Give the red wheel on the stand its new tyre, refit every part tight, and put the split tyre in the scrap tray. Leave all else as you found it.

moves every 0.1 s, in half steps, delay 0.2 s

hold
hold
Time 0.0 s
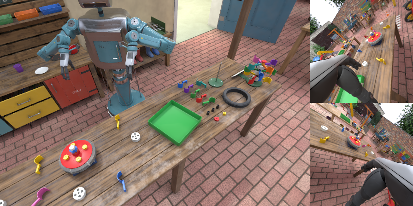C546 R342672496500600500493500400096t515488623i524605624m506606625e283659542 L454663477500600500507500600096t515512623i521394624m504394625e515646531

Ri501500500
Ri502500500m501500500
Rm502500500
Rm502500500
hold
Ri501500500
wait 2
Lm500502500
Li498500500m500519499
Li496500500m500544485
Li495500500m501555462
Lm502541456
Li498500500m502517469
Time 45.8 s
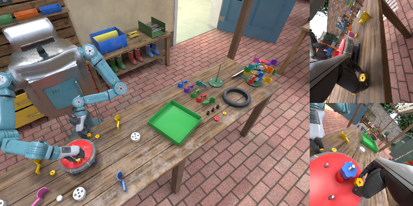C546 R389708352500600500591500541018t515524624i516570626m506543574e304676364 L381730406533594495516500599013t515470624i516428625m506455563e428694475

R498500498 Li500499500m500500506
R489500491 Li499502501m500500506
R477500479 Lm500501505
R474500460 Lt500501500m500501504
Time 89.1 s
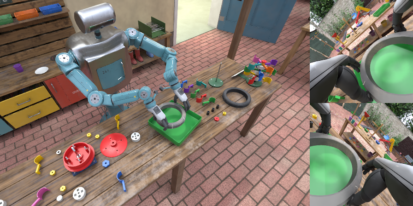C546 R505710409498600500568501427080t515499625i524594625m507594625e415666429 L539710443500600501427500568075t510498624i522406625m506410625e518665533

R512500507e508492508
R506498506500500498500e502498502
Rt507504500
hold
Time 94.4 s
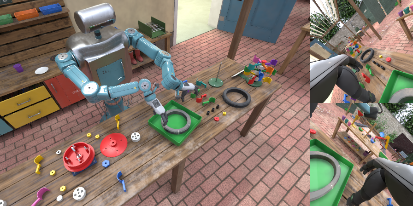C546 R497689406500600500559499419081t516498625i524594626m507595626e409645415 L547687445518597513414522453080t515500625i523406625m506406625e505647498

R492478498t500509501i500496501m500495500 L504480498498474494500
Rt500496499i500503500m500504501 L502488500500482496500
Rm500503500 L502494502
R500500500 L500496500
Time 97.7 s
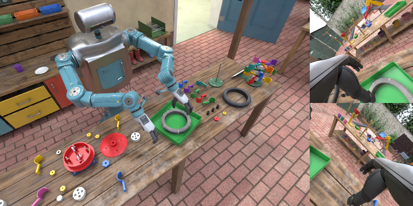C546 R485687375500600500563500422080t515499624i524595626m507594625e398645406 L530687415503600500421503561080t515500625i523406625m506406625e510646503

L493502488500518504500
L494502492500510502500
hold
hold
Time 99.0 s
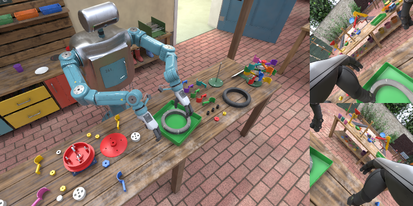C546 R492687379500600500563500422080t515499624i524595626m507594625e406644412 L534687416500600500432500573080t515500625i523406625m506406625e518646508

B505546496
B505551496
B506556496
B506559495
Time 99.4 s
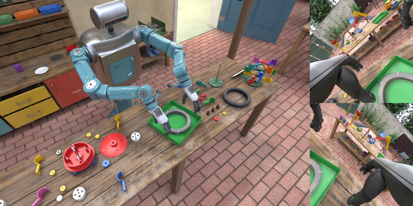C546 R506687389500600500562500421080t515499624i524595626m507594625e421644424 L549687425500600500433500574080t515500625i523406625m506406625e534646518

B507562495
B507565495
B507568495
B507570494
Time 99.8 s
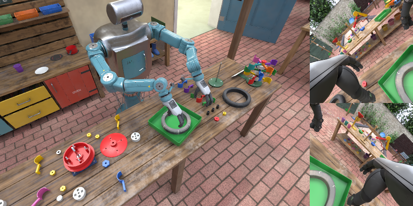C546 R529687404500600500560500420080t515499624i524595626m507594625e442644439 L572687440500600500434500575080t515500625i523406625m506406625e557646531

B507571494
B508572494
B508572495
B508572495
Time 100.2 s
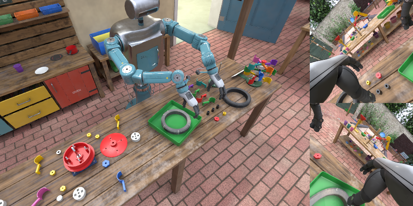C546 R549687418500600500559500419080t515499624i524595626m507594625e466644456 L593687452500600500435500576080t515500625i523406625m506406625e583646546

B507572494
B507570494
B507568495
B507566495
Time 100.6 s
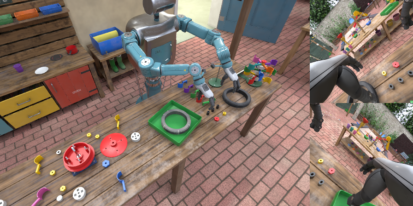C546 R574687433500600500558500418080t515499624i524595626m507594625e491644472 L618687467500600500436500577080t515500625i523406625m506406625e609646561

B507563495
B506559495
B506556495
B505552496
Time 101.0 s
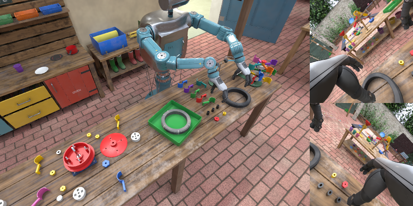C546 R596687447500600500557500417080t515499624i524595626m507594625e514644487 L641687480500600500438500578080t515500625i523406625m506406625e633646574

B505547497
B504542497
B504536497
B503531497
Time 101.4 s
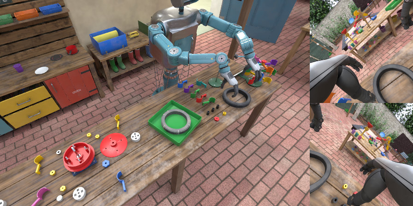C546 R613687457500600500556500417080t515499624i524595626m507594625e531644497 L659687490500600500439500579080t515500625i523406625m506406625e651646583

B503525498
B502519499
B501513499
B500507499
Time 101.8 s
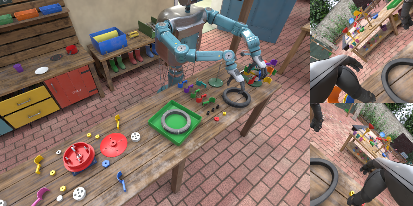C546 R624687463500600500555500416080t515499624i524595626m507594625e540644503 L670687495500600500439500579080t515500625i523406625m506406625e661646588

hold
hold
hold
hold
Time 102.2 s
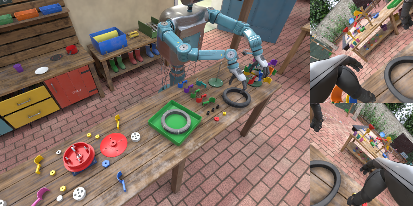C546 R625687464500600500555500416080t515499624i524595626m507594625e541644504 L671687496500600500439500579080t515500625i523406625m506406625e662646589

hold
R500518498500496500500 L496518504500496500500
R502540496500492500500 L492540508500492500500
R502566492500486500500 L485566513500486500500
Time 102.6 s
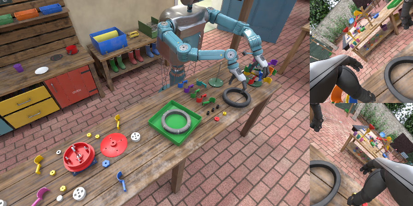C546 R625688464500600500556500417080t515499624i524595626m507594625e541645504 L671688496500600500439500579080t515500625i523406625m506406625e662646589

R504582492500482500500 L481580517500482500500
R504588492500482500500 L479588519500482500500
R504582492500482500500 L481582517500482500500
R502564494500486500500 L487566511500486500500
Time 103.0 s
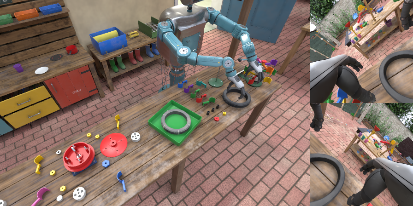C546 R626704462499600500565501424080t515499624i524595626m507594625e542653506 L667704499500600500430500571080t515500625i523406625m506406625e661655590

R500544496 L492544508
R502522498 L496522504500498500500e498504500
hold
R500500500
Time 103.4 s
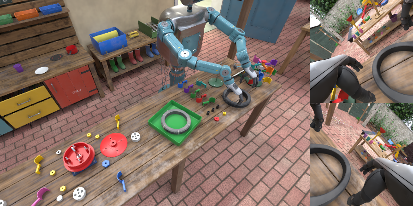C546 R626714461499600501569501428080t515499624i524595626m507594625e544657508 L665714501500600500425500567080t515500625i523406625m506406625e659660590

hold
hold
hold
R500512500 L500512500
R500526502 L500526500
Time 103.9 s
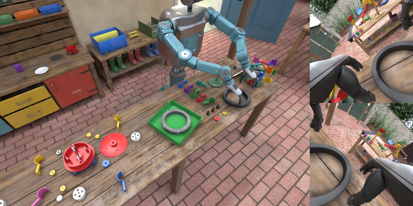C546 R626715461499600500569501428080t515499624i524595626m507594625e544657508 L665714501500600500425500567080t515500625i523406625m506406625e659660590

R502534502500498500500 L500536500
R502536502 L500536500
R502534502 L500534500
R500534500 L500534500
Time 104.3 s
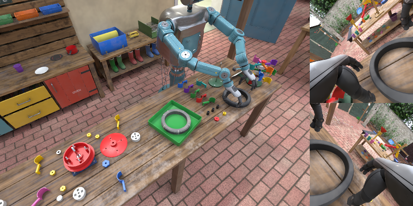C546 R627721461499600500570501428080t515499624i524595626m507594625e545660510 L665721501500600500425500567080t515500625i523406625m506406625e657662590

R500532500 L500532500
R500528502 L498528498
R504516506 L492518494
R511506513 L487506489
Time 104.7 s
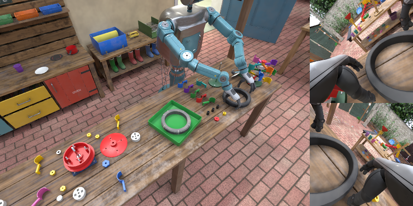C546 R626727461499600500570501428080t515499624i524595626m507594625e548663513 L665727501500600500425500567080t515500625i523406625m506406625e655665590

R515500517 L485500487
R513500515 L485498487
R508500508 L491498491
R506500506
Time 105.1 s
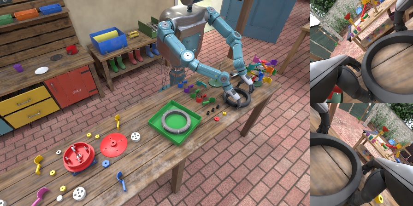C546 R629728464499600500570501428080t513500624i523595626m507594625e549663514 L662728499500600500425500567080t513501624i523406625m506406625e652666587

R506500506500500498500t503500500i501499500 Lt504500500i501500500
Lt505500500
Rt505500501 L494498496
R504498504i502499500 L494496496t506500500
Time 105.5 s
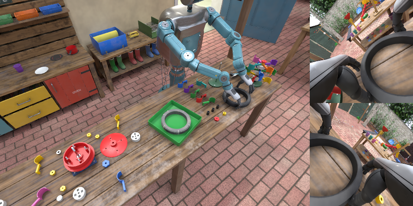C546 R629728464500600500569500428080t512499624i523594625m507594625e549663514 L662728499500600500425500567080t512501624i523406625m506406625e652666587

R504486504e496488492 L494486496t507499501i502499500
R504474504t506500500 L494472496
R506464506t503503500i501498500m500498500 L494464496t508499501
R506462506t502510501i500495501m500495500 L494462496
R508460506t502516501i500492501m500492500 L494460496t508499500
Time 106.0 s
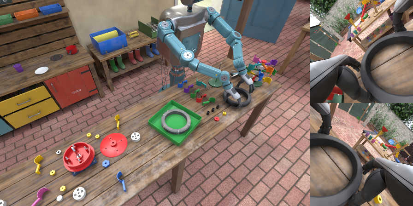C546 R629725464499600500569500428080t513499625i523595625m507594625e547661512 L662725499501600500425500567080t513501624i524405626m506406625e653664587

R506458506t503511501i500493501m500496500 L494458496t508499500e510476497
R506446506t504506501 L494446498t508499500i501500500
R506432506t504503500i501493500 L494430496
R506418506t504501500i502494500m500501500 L494418496
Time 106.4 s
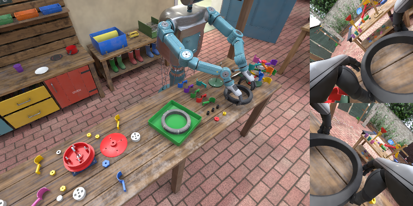C546 R629717464500600500569500428072t511505625i522595625m506588625e545658509 L662717499501600500425500567081t515501624i524405625m506406625e656660588

R506410506t504500500i502495500 L494410496
R506410506t504499500i502499501m500505500 L494410498i501501499
R508414506t504499500 L494414498
R506428506e502460492 L494428496t507498501e504460492
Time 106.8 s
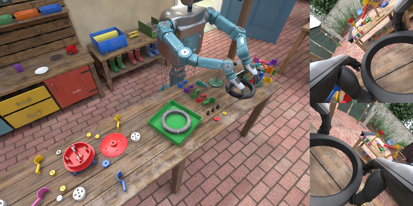C546 R629701464500600500569500428074t511503624i522594625m507589625e543650506 L662701499500600500425501567081t515502624i524405625m506406625e659653588

R506448506t504499500 L494446496
R506470508m500501500 L494470496t507497501i501500501
Ri501499500
Li500501501
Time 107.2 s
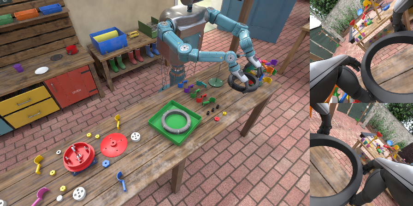C546 R629688464500600500569500428077t511502624i522594626m507593625e543645505 L662688499500600500425500567081t515502624i524406625m506406625e660647587

R506498506 Lt507497500
Rt504499501 L494496498
Lt507496500 B500497500
B500493500
Rt504500500 B499489500
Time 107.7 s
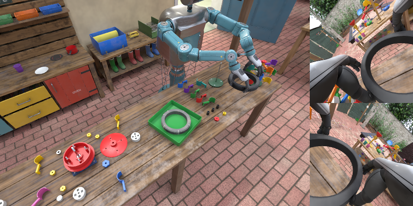C546 R629688464500600500569500428078t511501624i522595625m507593625e543644504 L662687499500600500426500567081t515501624i524405625m506406625e659647587

Rt504504500i502497500m500498500 B499484500
Rt504509501i502495501m500496500 B499480500
Rt504507501m500497500 Lt507497501 B499475500
Rt504503501i501496501m500499500 B499471500
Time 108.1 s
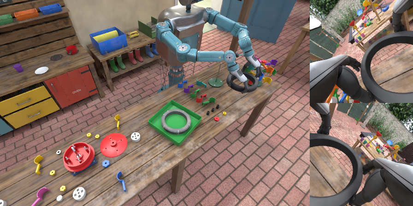C546 R624687461499600500569500428077t511502624i522595625m507592625e537644501 L658687496500600500425500567080t515501624i524405625m506406625e654647583

Rt504501500i501496500m500501500 Li501502500 B499467500
Rt504500500i501497500m500502500 B499463500
Rt504500500m500502500 B498459500
Rt504500500m500502500 B498455500
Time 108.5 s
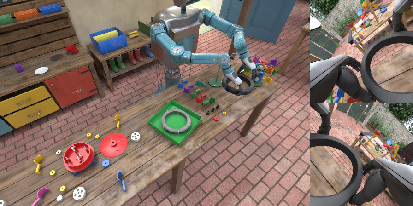C546 R613687454499600500569500428075t511503624i522595625m507591625e525644493 L646687489500600500425500567080t515501624i524405625m506406625e642647575

Rt504499500i502498500 B498451500
B498448501
B498445501
B498442500
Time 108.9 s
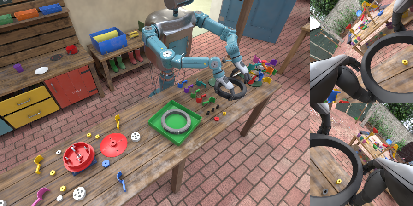C546 R596687443500600500569500428077t511501624i522595625m507593625e507644482 L629688478500600500425500567080t515501624i524406625m506406625e624647564

Rm500501500 B497439500
Lt507496500 B497436500
Ri502499501 B497434500
B498432500
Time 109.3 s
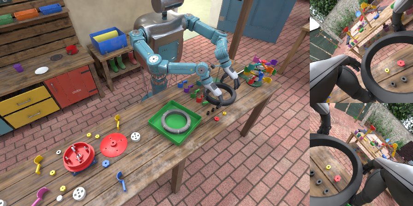C546 R574688429500600500569500428078t511501624i522595625m507593625e485644468 L607688464500600500425500567080t515501624i524406625m506406625e602647550

Lt507496501 B498430500
Rt504499500 B497429500
B497428500
B497427501
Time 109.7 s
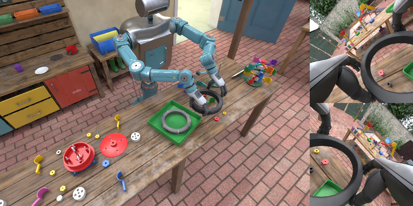C546 R549688412500600500569500428078t511501624i522595625m507594625e459644451 L582688447500600500425500567080t515501624i524405625m506406625e576647533

Li501502501 B497426501
B497425500
B497425500
Li501503500 B497426500
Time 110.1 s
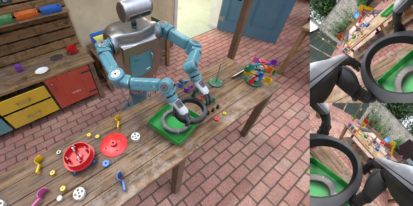C546 R522688395500600500569500428079t511501624i522595625m507594625e432644433 L555688430500600500425500566080t515501624i524405626m506406625e549647516

B497426500
B497427500
B497428501
B497429501
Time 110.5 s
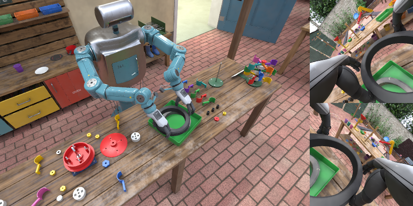C546 R494688377500600500569500428079t511501624i522595625m507594625e405644416 L527688412500600500425500566080t515501624i524406625m506406625e521647498

B497431500
B497433500
B497435500
B498437500
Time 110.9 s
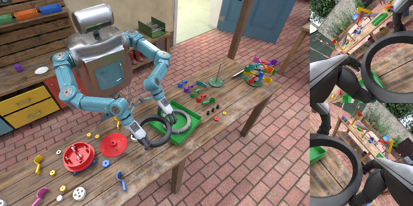C546 R468688361500600500569500428079t511501624i522595625m507594625e379644399 L501687396500600500425500566080t515501624i524406625m506406625e496647482

B498439500
B498442500
B498446500
Lt506495501 B498449500
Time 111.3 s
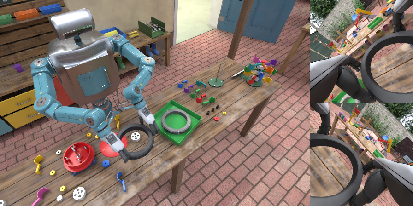C546 R445688346500600500569500428079t511501624i522595625m507594625e356644384 L478688381500600500425500566080t515501624i524406625m506406625e473647467

B498452501
B498456501
B498460500
B498464500
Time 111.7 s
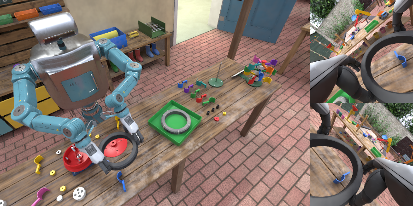C546 R427688334500600500570500428079t511501624i522595625m507594625e339644373 L460688369500600500425500566080t515501625i524406625m506406625e455647456

Lt506496500 B499468500
B499472500
Li500503500 B499476500
B499481500
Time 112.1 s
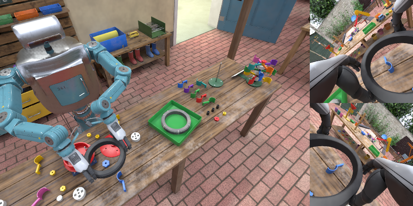C546 R414687326500600500570500428079t511501624i522595625m507594625e327644365 L447687361500600500425500566080t515501624i524406625m506406625e443647448

B499486500
B500490500
Lt506495501 B500494500
hold
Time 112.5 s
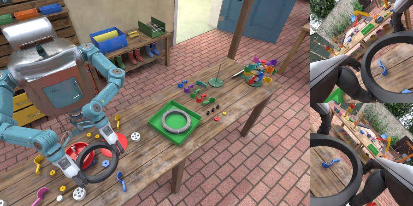C546 R407688321500600500570500428079t511501624i522595625m507594625e321644361 L441687356500600500425500566080t515501624i524406625m506406625e437647444

hold
Li501502501
hold
hold
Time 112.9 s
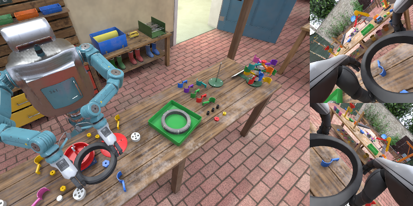C546 R407687321500600500570500428079t511501624i522595625m507594625e321644361 L440687356500600500425500566080t515501624i524406625m506406625e437647444

hold
hold
R487496519500500500500 L480496505500502500500
R464496532500504500500 L461496516500504500500
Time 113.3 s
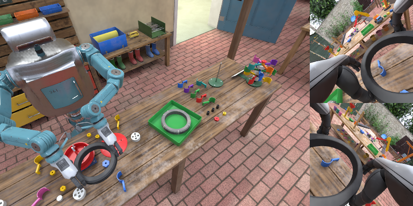C546 R407688321500600500570500428079t511501624i522595625m507594625e321644361 L440687356500600500425500566080t515501624i524405626m506406625e437647444

R437496546500506500500 L438496526500508500500
R421494555502508498500 L422494535500510500500i501503500
R412494561502508498500 L415494539500510502500
R410494563502508500500e413504485 L413494541500510502500
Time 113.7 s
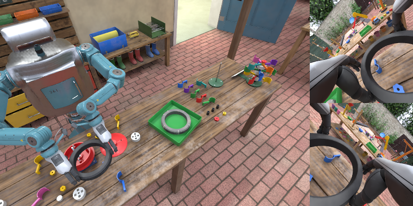C546 R394687328500600499566500425079t511501624i522595625m507594625e306647356 L429687361501600500429501570080t515501624i524406626m506406625e439649446

R410496565502510500500e419498489 L413496541500510502500
R412498565502510500500 L413498541500512500500e496504496
R416506561502508500500 L418506537500512500500e492506494
R427518554502506500500 L428516532500508502500
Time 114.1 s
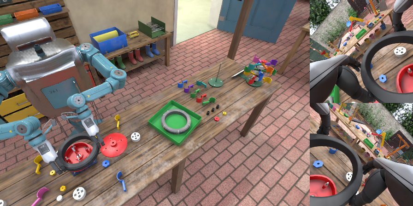C546 R375686340500600499559499420079t511500624i522595626m507594625e287648354 L412687370501600500434501575080t515501624i524406625m506406625e439651447

R454540537502504502500 L451540521500506502500
R481560521 L473560508i501502500
R497568510 L488568501t507495501
R502564506 L492562498
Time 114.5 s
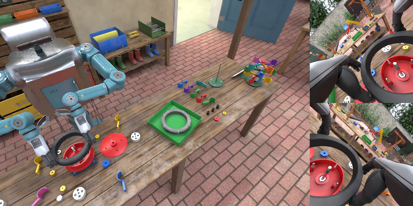C546 R364694347500600500556500417079t511500624i522595625m507594625e278652355 L403694375501600500438501578080t515501624i524406625m506406625e438656448

R504548506 L494548498
R504534506 L496532498t507496501
R506516506 L496516498
R504506506
